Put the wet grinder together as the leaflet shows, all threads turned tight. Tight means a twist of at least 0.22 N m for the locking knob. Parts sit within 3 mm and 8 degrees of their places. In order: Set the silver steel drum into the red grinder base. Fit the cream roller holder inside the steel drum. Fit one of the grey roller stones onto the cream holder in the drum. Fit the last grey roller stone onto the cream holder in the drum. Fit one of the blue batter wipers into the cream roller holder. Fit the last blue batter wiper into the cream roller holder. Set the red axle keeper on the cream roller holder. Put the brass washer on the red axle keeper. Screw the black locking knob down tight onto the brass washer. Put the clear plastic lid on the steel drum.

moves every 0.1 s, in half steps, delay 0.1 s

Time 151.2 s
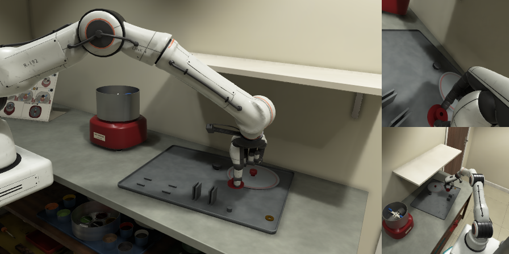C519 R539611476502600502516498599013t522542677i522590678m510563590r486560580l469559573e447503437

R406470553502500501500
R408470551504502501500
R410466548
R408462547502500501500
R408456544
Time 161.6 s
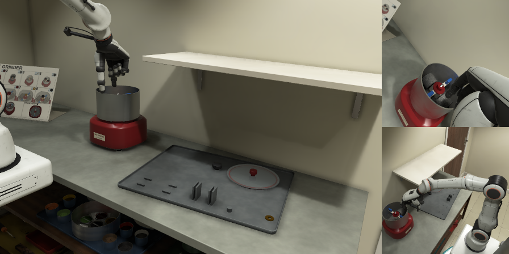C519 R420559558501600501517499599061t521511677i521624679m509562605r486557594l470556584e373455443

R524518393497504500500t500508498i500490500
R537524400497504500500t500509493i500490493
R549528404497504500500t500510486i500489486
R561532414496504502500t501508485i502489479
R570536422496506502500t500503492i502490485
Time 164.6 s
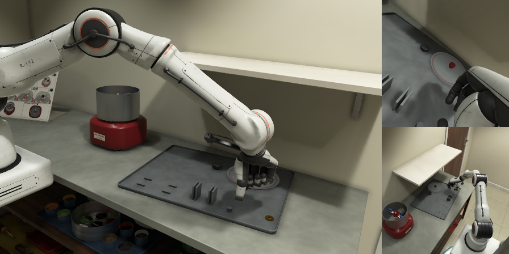C519 R547619459497600500543501590020t524538655i524596657m509562605r486557594l470556584e447502431

R573528452499504494500
R561522461501504496500
R548516469501504496500
R530508483
hold
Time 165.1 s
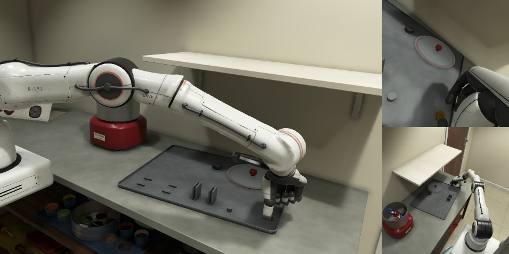C519 R564626448499600501546500589020t524538655i524596657m509562605r486557594l470556584e456528426

hold
hold
hold
hold
hold
R497496500
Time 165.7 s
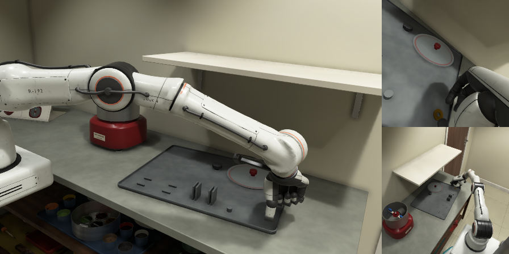C519 R565626448500600501546500589020t524538655i524596657m509562605r486557594l470556584e456531425

hold
hold
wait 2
R497502500
R496508499
R496510499
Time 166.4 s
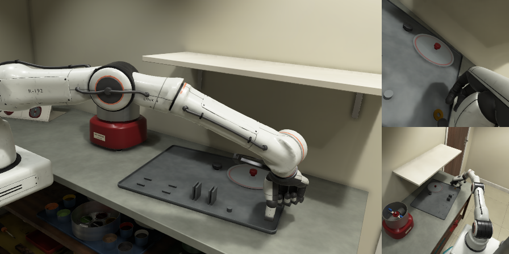C519 R565627448500600500546500589020t524538655i524596657m509562605r486557594l470556584e456531425

R497508498
R497508498
R496508499497500500500
R497508500
R497506500500500500500
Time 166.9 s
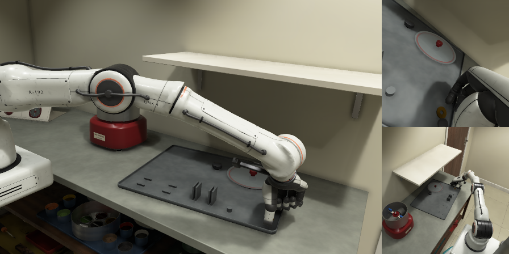C519 R565630447500600499546501589020t524538655i524596657m509562605r486557594l470556584e456532425

R497506500
R498506499
R497506500
hold
hold
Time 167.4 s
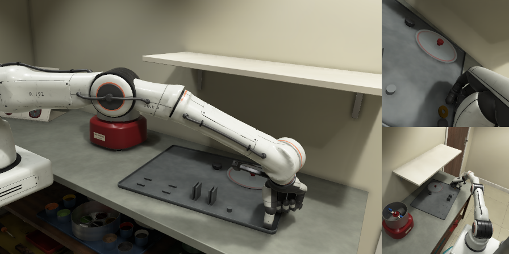C519 R565632447500600500546500589019t524538655i524595657m509562605r486557594l470556584e456534425

Rt501504500i501495500
hold
Ri501495500
Rt500502500i500495500
Rt500502500i500495500
Rt500502500i500495500
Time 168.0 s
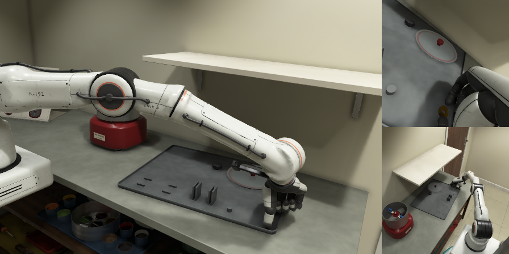C519 R565632448500600500546500589013t525542655i525591657m509562605r486557594l470556584e456534426

Rt500503500i501495500
Rt500503500i501495500
Rt500504500i501495500
Rt500504500i500495500
Rt500500499i500499499
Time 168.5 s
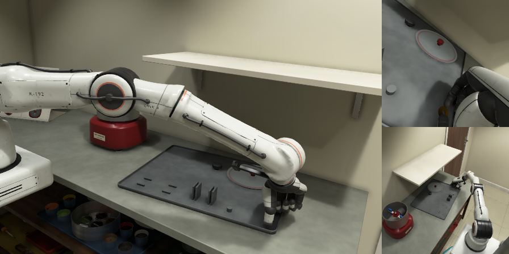C519 R565632448500600500546500589006t525546655i526585657m509562605r486557594l470556584e456534426

Rt500502498i500497498m500500498r500500498l500500498
Rt501503498m500500495r500500496l501500496
Ri501496499r500500496
Rt501504499m500500495r500500496l501501496
Rm500500496r500500496l501501496
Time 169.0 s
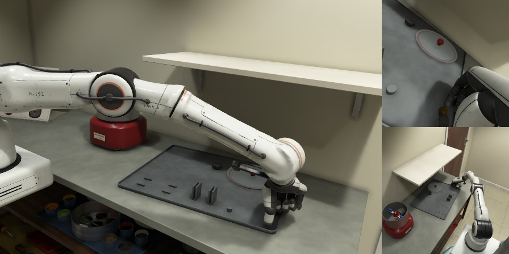C519 R565632448500600500546500589006t524545655i526584656m509562601r486557590l470556581e456534426

Rm500500496r500500496
R497494500m500500496r500501496l500501497
R497486500m500500496r500501496l500501497
R498474499m500501497
R498462499t500503499i500498499m500501499r499502499
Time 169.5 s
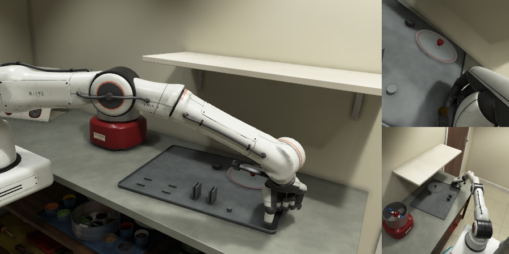C519 R564631447500600500546500589006t525545655i526584657m509562594r486558584l470557576e456533426

R488460506m500501501r499501501l500500501
R466462519500498500500m500500502l500500502
R447464531501496498500m500500503r500500502
R430466540503496500500
R417470545502496501500i500497499l501500501
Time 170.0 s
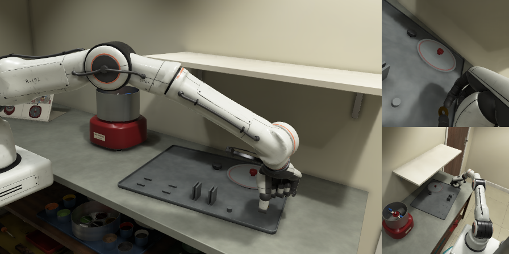C519 R559622451501600500545499589007t524546655i526584657m509563595r486559585l469558576e453517427

R408472551502496501500t500504498i500496498m500500499r500500499l501500500
R405472554502494501500t501504498m500500498r500501498l501500499
R405470554502494501500i501495498m500500497r500501497
R406468553502496501500l500501498
R408466551502496501500m500501498
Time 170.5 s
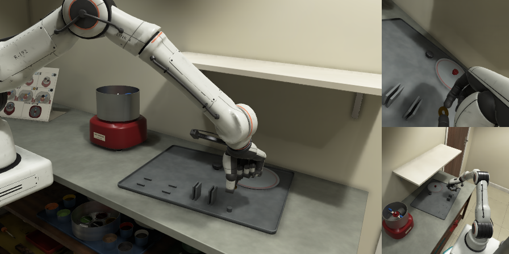C519 R535614465502600502542498591007t524546655i525584657m509563594r486559584l470558576e440491433

R409462549502494501500r499501498
R409460549
R410458548502496501500
R408454547
R408450547500496503500
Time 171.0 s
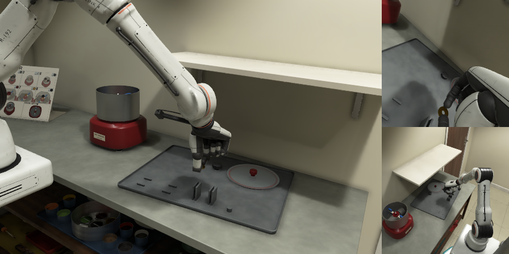C519 R511604478503600502539496592007t525545655i526584657m509564592r485560582l469559574e423473438

R409450545499496502500
R412450545
R412448545499498502500
R412448545499496502500
R413448547
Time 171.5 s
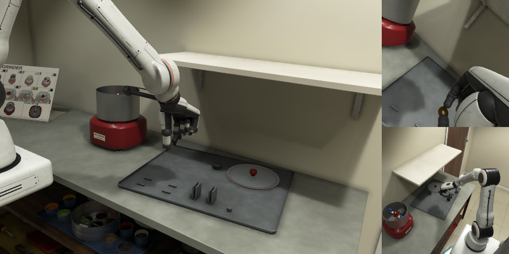C519 R487591490504600501537497593007t525545655i526584657m509564592r485560582l469559574e400460440

R414450549
R413450550499496502500
R416450553
R418450557499496502500
R420452558
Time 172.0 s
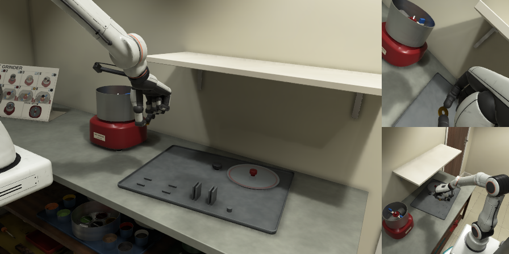C519 R463578503505600500535498594007t525545655i526584657m509564592r485560582l469559574e376455437

R420454560500496503500
R421454563499496502500
R422454564500496500500
R426456567502496501500
R429460572500496503500
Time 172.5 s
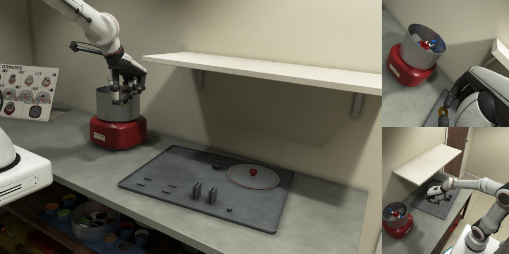C519 R442566520506600499532499595007t525545655i526584657m509564592r485560582l469559574e362455428

R432464579500494503500
R439472586500494503500
R448482591500494503500
R461492600500494503500
R471504606502492504500
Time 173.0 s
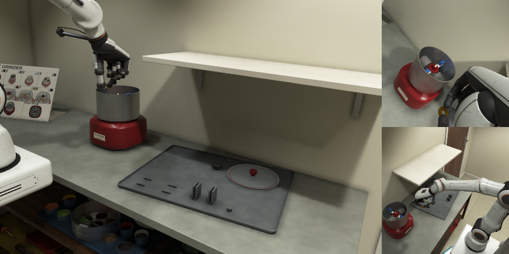C519 R424558541505600498527501596007t525545655i526584657m509564592r485560582l469559574e365454429

R485516608504492505500
R497524605504492505500
R505532604505492504500
R513536604505492504500
R516538599505494504500
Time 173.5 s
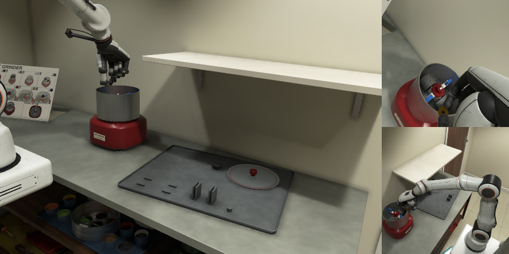C519 R420562570502600497520502598007t525545655i526584657m509564592r485560582l469559574e377456452

R517536595506494502500
R514530578506494502500
R510520557504496501500
R507510530504498501500
hold
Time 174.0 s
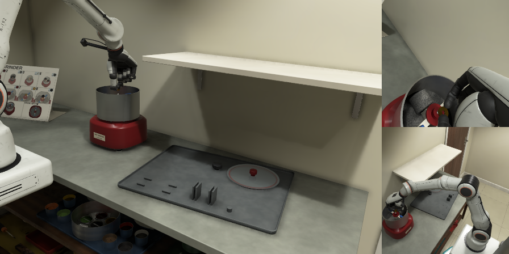C519 R423571593500600498515502599007t525545655i526584657m509564592r485560582l469559574e385465473

hold
hold
hold
hold
hold
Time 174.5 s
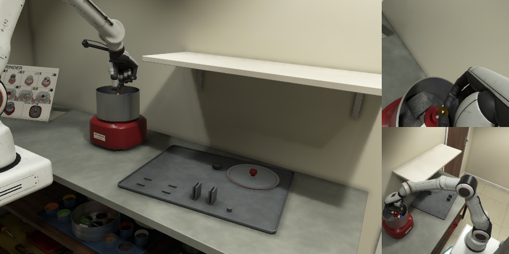C519 R424572594500600500514500599007t525545655i526584657m509564592r485560582l469559574e386466474

R504500498
R505500496
hold
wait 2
R498500499
R497504498500500503500
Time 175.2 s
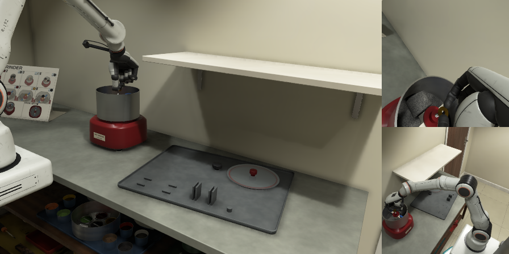C519 R424572594500600500514500599007t525545655i526584657m509564592r485560582l469559574e386466474

R497508498
R498508499500500503500
R498508499
R500508497
R501510496
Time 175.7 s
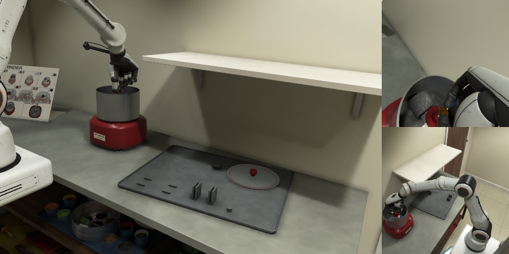C519 R424575594498600500514501599007t525545655i526584657m509564592r485560582l469559574e387466475

R500510497
R500510497
R500510497
R500510497
R500508497
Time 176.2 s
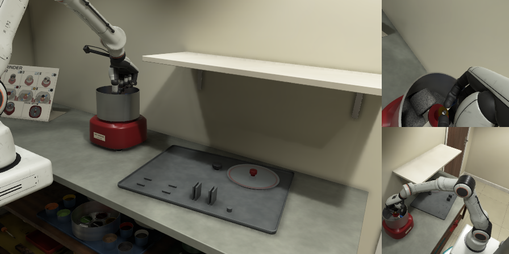C519 R424578594498600500514501599007t525545655i526584657m509564592r485560582l469559574e387467476

R500506497
hold
hold
Rt500503499i501497498m500500499
Rt500501500i500499500m500500499
Rt500499500i500501500m500500501
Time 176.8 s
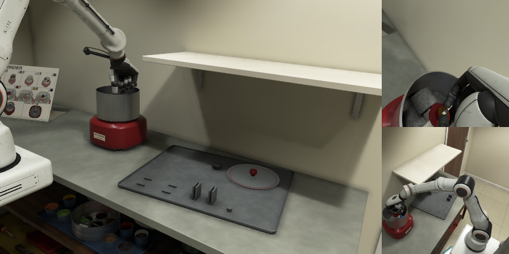C519 R424579594498600500514501599007t525545655i526584657m509564592r485560582l469559574e387467476

Rt500498500m500500501
Rt500497500i499503500
Rt500497500i499504500
Rt500494500i499509500m500499502r500499502l500499502
Rt500497500i499509500m500499507r501497505l501498505
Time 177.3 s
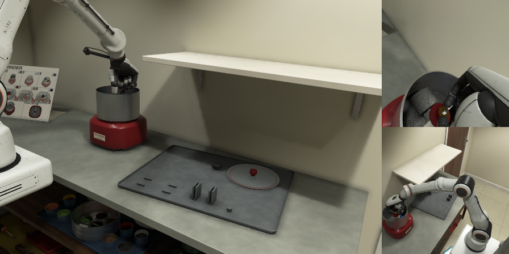C519 R423579594498600500514501599011t524542655i525586656m509564592r485560582l469559574e387468476

Ri499505500m500499509r501497505l500499505
Rm500500508r500497505l500500504
R500492497i500499500m500500506r500498504l500500504
R500472497m500500503r500500503l501500502
R500448497m500500502r500500503l501500502
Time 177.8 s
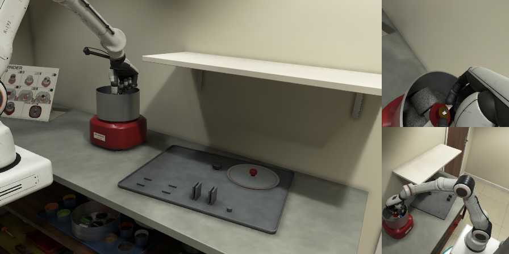C519 R423579594498600500514501599018t524539655i524594656m509562603r486556589l469557581e387467476

R501424498l501499502
R501418498m500500501r500500503
R501428498r500501502
R500450497l500499501
R500474497
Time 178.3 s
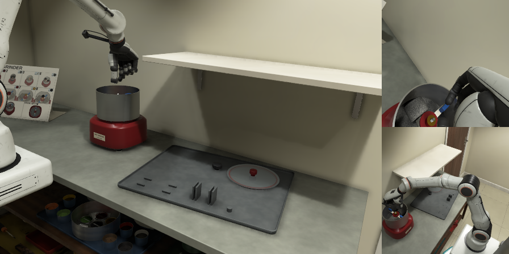C519 R423562594498600500514500599017t524539655i524594656m509562605r486556593l470556584e385464471

hold
hold
hold
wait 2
R498498496
hold
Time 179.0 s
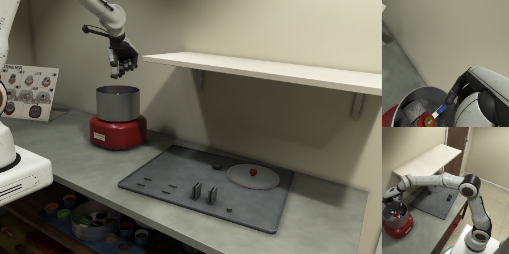C519 R423559594498600500514501599017t524539655i524594656m509562605r486557593l469555584e385464470

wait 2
Rt500499502i499502504
Rt500490512i497514515
Rt500474521i496535521
Rt501456518i499547514
Rt498460508i501537503
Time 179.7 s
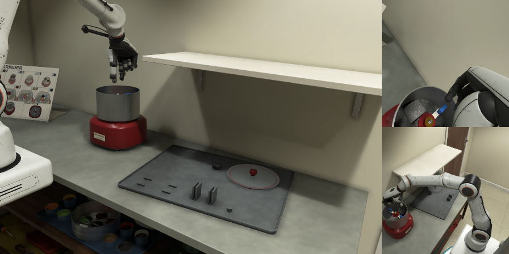C519 R423559594498600500514501599037t524528668i521611673m509562605r486557593l469555584e384464470

Rt497473500
hold
Rt499495499i500502500
hold
R499498492t500506501i500489502
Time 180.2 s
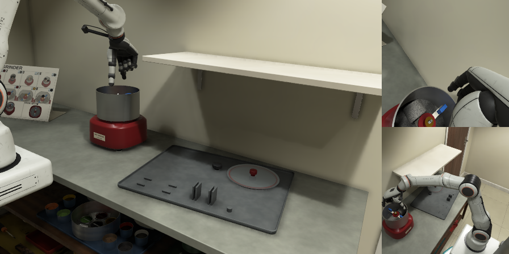C519 R423559594498600500514501599099t522485676i522649676m509562605r486557593l469555584e384464470

R497496470t500512501i500483502
R493496442500498500500t500514501i500484501
R490494416500496497500i500488500
R486494398500496497500i500488500
R487494390498496496500i500488500
